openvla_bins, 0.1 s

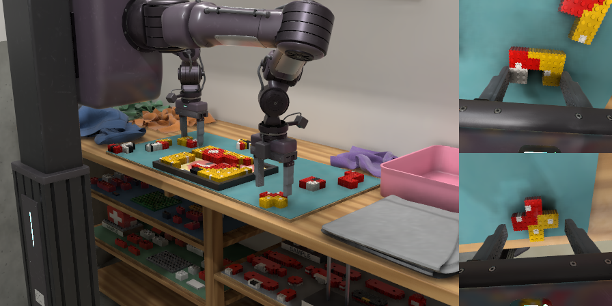R 105 78 1462, 2 96 28, 65 20 -73, 82. L -122 -52 2004, 2 96 27, -69 -19 70, 70. Base. Camera 538, -2 -96 -28

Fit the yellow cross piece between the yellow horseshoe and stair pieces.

128 128 128 128 128 128 191 128 122 126 128 128 128 140 128 128 128
